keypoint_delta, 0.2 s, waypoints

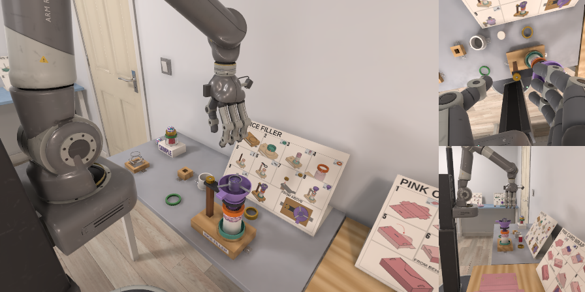R 20 318 649, 0 100 -1, 55 -1 -84, 69, tips 0 -47 176, 30 45 178, 0 45 178, -30 45 178. Camera 654, 2 49 87, 100 -3 0

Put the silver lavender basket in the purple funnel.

R498498506498499506503500498t500499500i500500500m500501500r500500500
